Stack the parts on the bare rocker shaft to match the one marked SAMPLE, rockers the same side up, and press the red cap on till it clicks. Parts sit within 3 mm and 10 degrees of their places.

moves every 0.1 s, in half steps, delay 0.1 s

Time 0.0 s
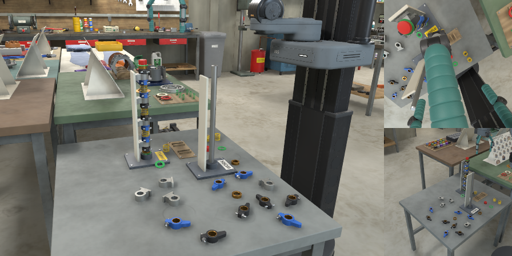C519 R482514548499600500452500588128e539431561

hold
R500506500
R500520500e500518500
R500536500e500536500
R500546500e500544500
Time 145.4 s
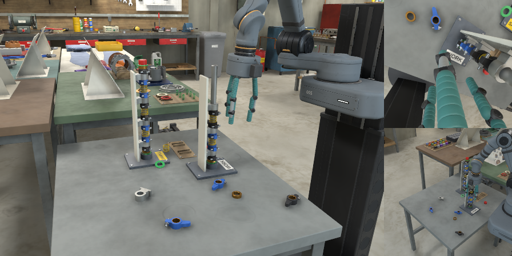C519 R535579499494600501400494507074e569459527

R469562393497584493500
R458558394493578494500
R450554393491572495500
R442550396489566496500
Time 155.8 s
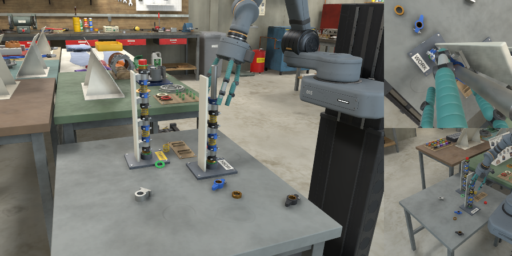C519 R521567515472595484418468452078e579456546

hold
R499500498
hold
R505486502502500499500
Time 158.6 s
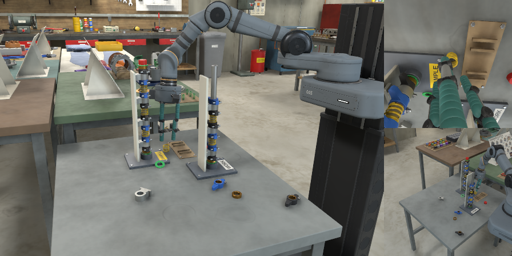C519 R474613548493599485542517589045e523501555

R497500499500500500500
hold
hold
R498520501
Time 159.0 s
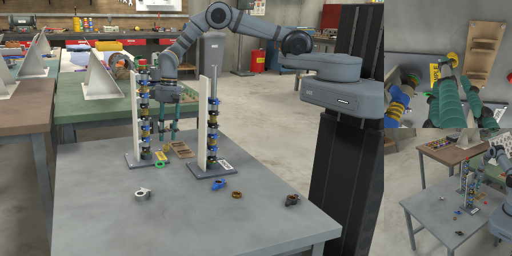C519 R474612548493599484543517589045e523501555

R496540500
R493546499
R495540498
R499528498
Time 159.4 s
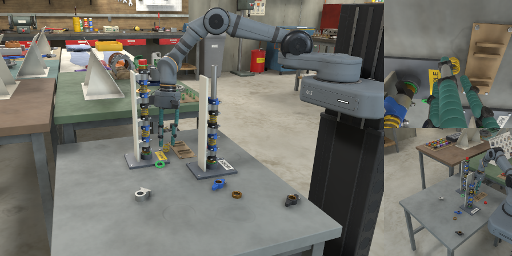C519 R473619548493599484543517589045e521507555

R499516498501500502483
hold
hold
hold
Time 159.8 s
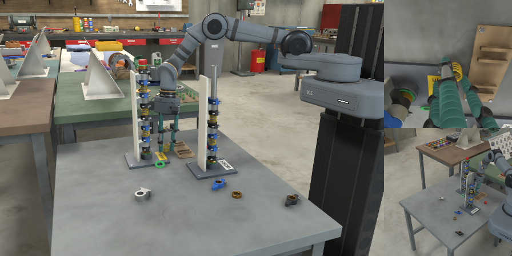C519 R473624548492599485542517589040e520510555

hold
hold
R500496500500500500493
R502470499
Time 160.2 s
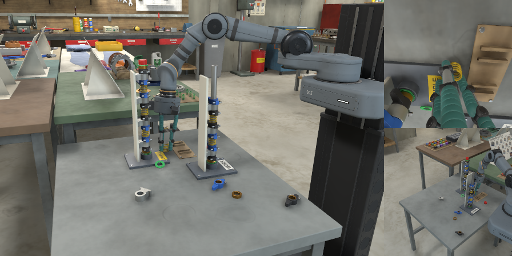C519 R473623548492599485542517589031e520510555

R506438498498494501500
R519408489492480501500
R537390480486468502500
R550384474484456503500
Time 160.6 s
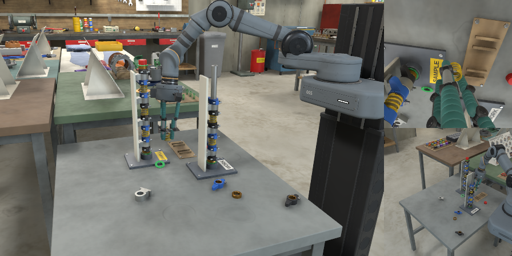C519 R476608546492598481533521592031e524500555

R555384470483446501500
R557386466484440498500
R558386468488438497500
R556386469491436495500
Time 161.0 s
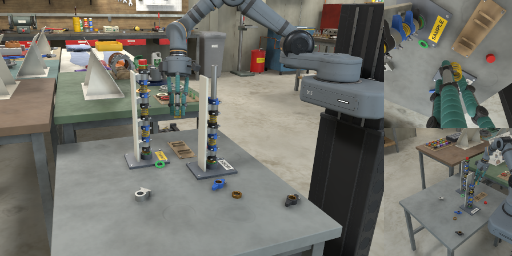C519 R488582540500595469493531595031e535482557

R556386469495432493500
R556386469498428496500
R556386467501422497500
R554392464504416498500
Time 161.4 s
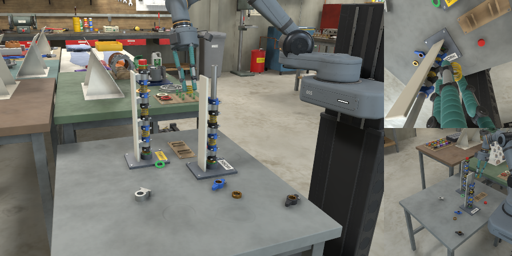C519 R500557533517594472447533578031e543472553

R549400457507410501500
R540412452507408506500
R532426449506408508500
R526442445504412509500
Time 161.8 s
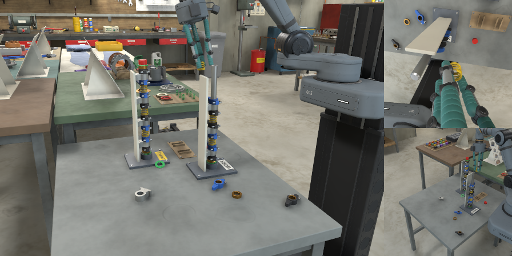C519 R510536524524597491408526529031e550465540

R519454444502418510500
R516474452500432509500
R515490463499450507500e521494484
R509498481499472503500
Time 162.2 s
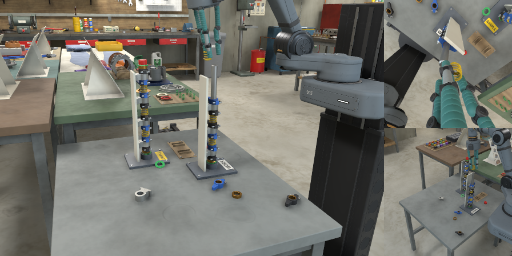C519 R515527513517598505405518474031e556460530

hold
hold
hold
hold
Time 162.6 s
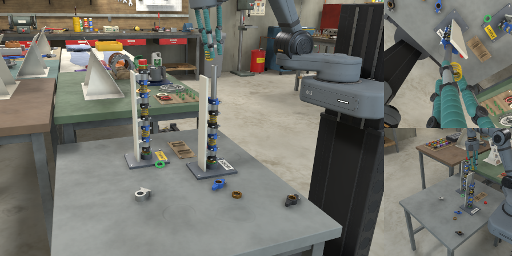C519 R516527512517598506407518467031e558460529

R500500500500500500504
R500500500
R500500500500500500490
hold
hold
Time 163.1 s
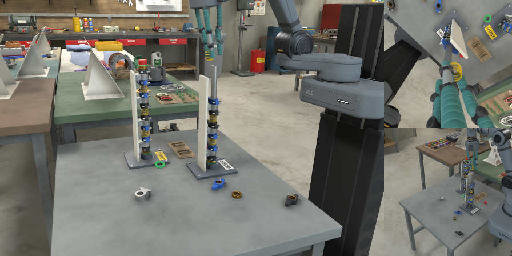C519 R516527512517598506407518467031e558460529

hold
R500500500500500500504
hold
hold
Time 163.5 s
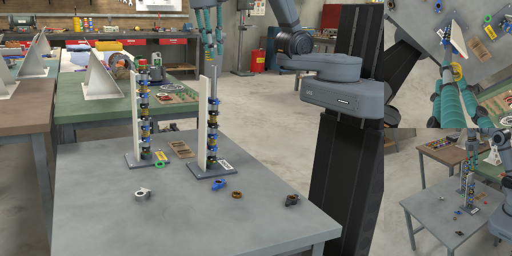C519 R516527512517598506407518467030e558460529

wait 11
R512506502
R523512503
R521512504
R514510503
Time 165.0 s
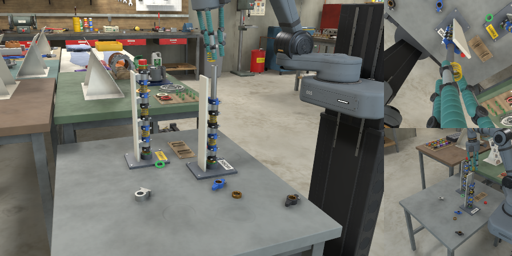C519 R518529512516598506407518467031e560459530

R506512499
R502514499
R500518500
R500526500
